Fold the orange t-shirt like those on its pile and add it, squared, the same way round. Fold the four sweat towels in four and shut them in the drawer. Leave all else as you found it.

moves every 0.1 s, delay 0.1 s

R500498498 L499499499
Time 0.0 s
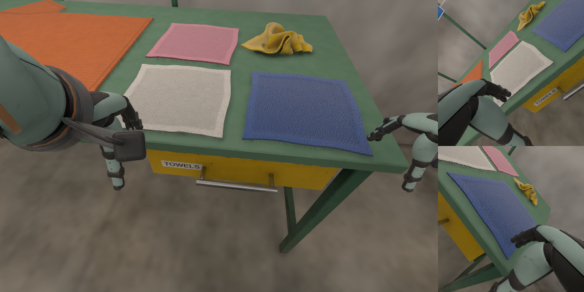C550 R571568302500600500495500600081t513490603i518589604m503590605e633537236 L469557295500600500505500400081t513510603i518411604m503411605e396517267 E497528

E510497
E534490
L500498499 E567480
E598471
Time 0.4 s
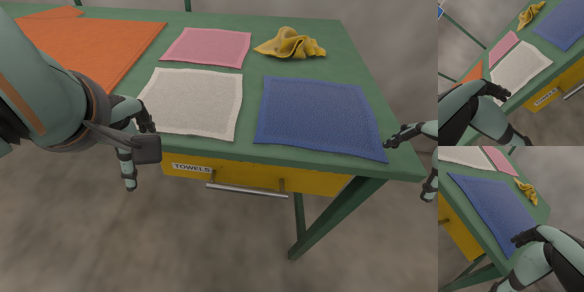C548 R579569293500600500507500600081t513490603i518589604m503590605e633538220 L478557297500600500493500400081t513510603i518411604m503411605e401517278 E505526

E617465
E621465
E606469
E577477
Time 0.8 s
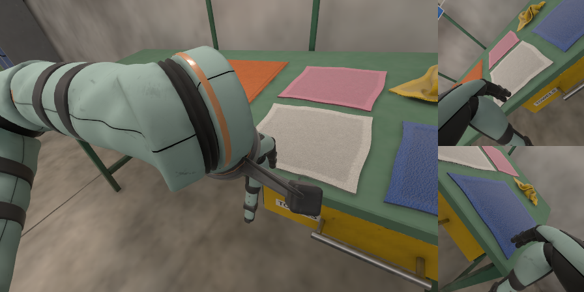C535 R601574247500600500552500586081t513490603i518589604m503590605e615542158 L513562298500600500448500414081t513510603i518411604m503411605e436522316 E534518

hold
hold
hold
hold
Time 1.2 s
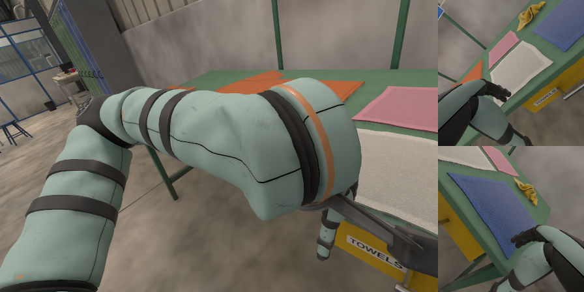C531 R603575232500600500564500577081t513490603i518589604m503590605e604544142 L523564295500600500437500423081t513510603i518411604m503411605e449524324 E542515

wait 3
R499499499
L499499500
R500499498e499495500 L499500500e500501500
Re499493498 Le500499500
R499499498e499492500
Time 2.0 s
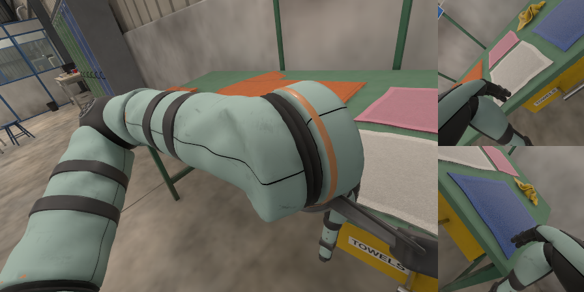C530 R603577232500600500564501577081t513490603i518589604m503590605e603544141 L524566296500600500436500423081t513510603i518411604m503411605e450525324 E542515

Re499491500 Le499499500
Re500493500 Le499498499
R500499499e500494500 Le499496498
Re500496500 L499500499e498496498
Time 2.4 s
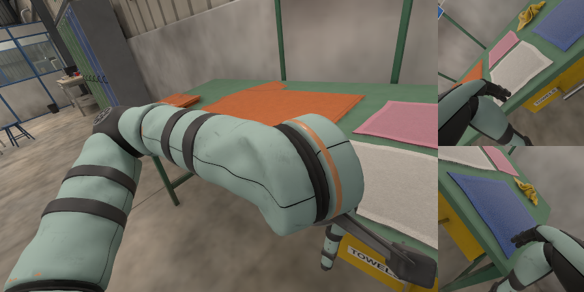C529 R606585235500600500564500577081t513490603i518589604m503590605e605548143 L527573299500600500436500423081t513510603i518411604m503411605e453530328 E542515

Re500498501 Le498497498
R499499499e499497501 Le497495497
Re499498501 Le497495497
Re498498501 Le497496497
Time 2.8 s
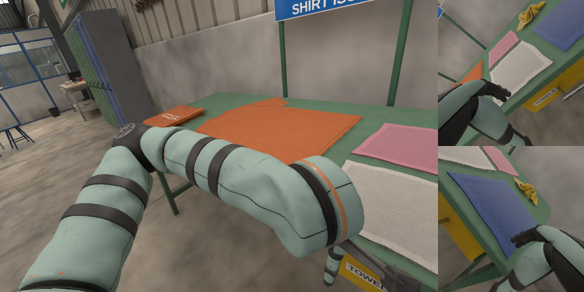C527 R610596239500600500565500576081t513490603i518589604m503590605e608556147 L532584304500600500435500424081t513510603i518411604m503411605e457538332 E542515

Re497498501 Le497497496
Re496496501 Le496494495
Re495496501 Le496494495
Re495497501 Le496495495
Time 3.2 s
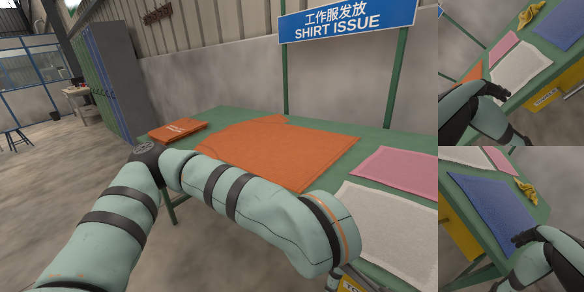C525 R615608244500600500566501575081t513490603i518589604m503590605e610566152 L537596309500600500434500425081t513510603i518411604m503411605e460547335 E542515

Re495496501 Le496495495
Re495495501 Le496495494
Re494495501 Le496494494
Re493495501 L498498499e496493494
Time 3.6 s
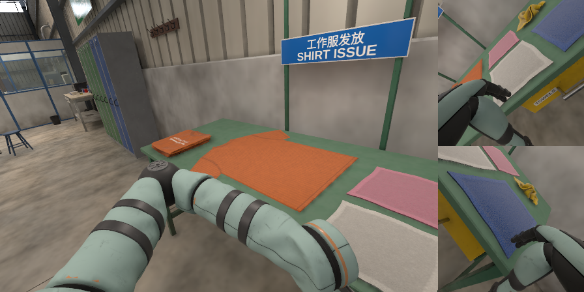C522 R619620248499600500566501575081t513490603i518589604m503590605e611575156 L542608314500600500434500425081t513510603i518411604m503411605e464555338 E542515

Re493495501 Le496493494
Re493494501 Le497493494
R499498500e493494502 Le497493494
Re493494502 Le498493493
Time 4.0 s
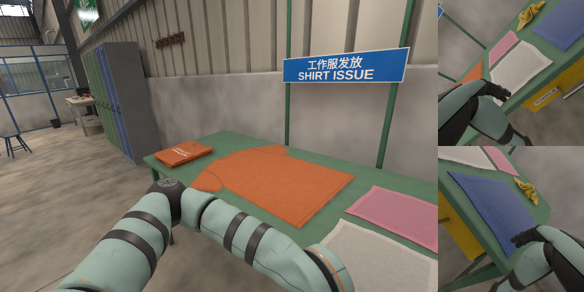C521 R624631253500600500566500575081t513490603i518589604m503590605e612583160 L546619319500600500434500425081t513510603i518411604m503411605e467563340 E542515

Re493494501 Le498493493
R499498499e493493501 L499498500e498492494
Re495491502 Le498493494
Re497490502 Le499495495
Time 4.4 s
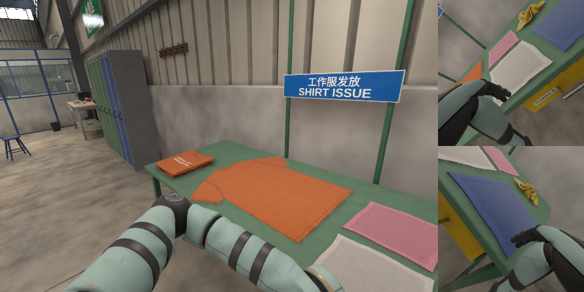C519 R627640256499600500566500575081t513490603i518589604m503590605e612589164 L550629323500600500434500425081t513510603i518411604m503411605e470569341 E542515

Re499489503 Le499496496
R499497500 L499498500
Re501492502 L499497500e500497498
Le500497499
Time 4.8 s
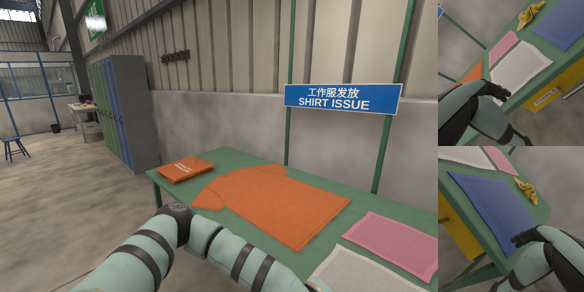C518 R628645257499600500567501575081t513490603i518589604m503590605e613590166 L551634324500600500433500425081t513510603i518411604m503411605e471572342 E542515

hold
hold
hold
hold
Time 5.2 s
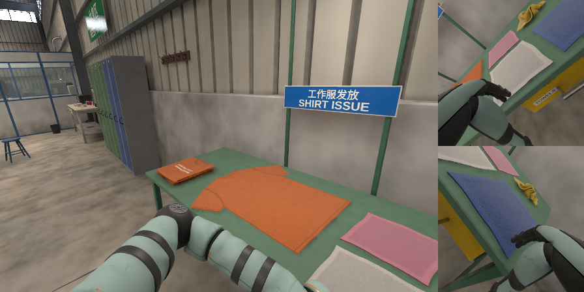C518 R629646258500600500567500575081t513490603i518589604m503590605e613590166 L551634324500600500433500425081t513510603i518411604m503411605e471573342 E542515

hold
E494511
E479534
E463561
E455574
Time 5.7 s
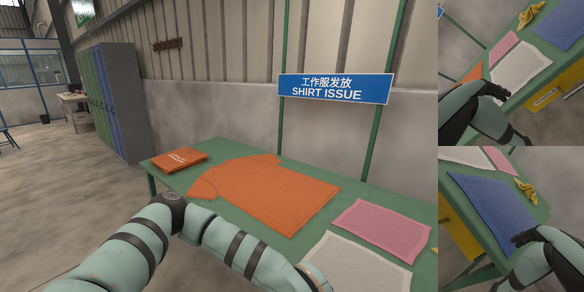C525 R626643268500600500561500579081t513490603i518589604m503590605e618587175 L544631328500600500439500421081t513510603i518411604m503411605e463570340 E538522

E461566
hold
hold
hold
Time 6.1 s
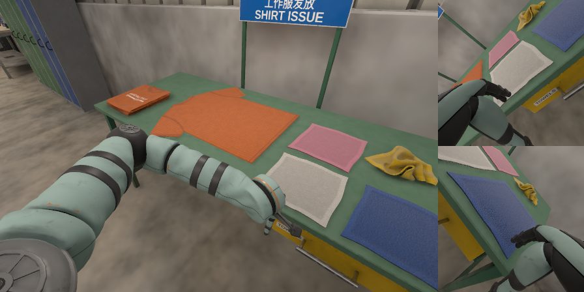C538 R620638286500600500550500587081t513490603i518589604m503590605e624582193 L530626335500600500450500413081t513510603i518411604m503411605e448565336 E530535

hold
hold
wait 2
R499491499 L490498502
R499483499 L480498506
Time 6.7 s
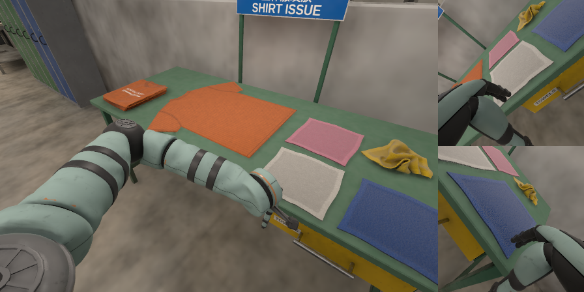C539 R620637286500600500549500587081t513490603i518589604m503590605e624581193 L529626335500600500451500413081t513510603i518411604m503411605e446564335 E530535

R498477499 L470499510
R498472499 L464499512
R498470499 L462499512
R498471498 L463499512
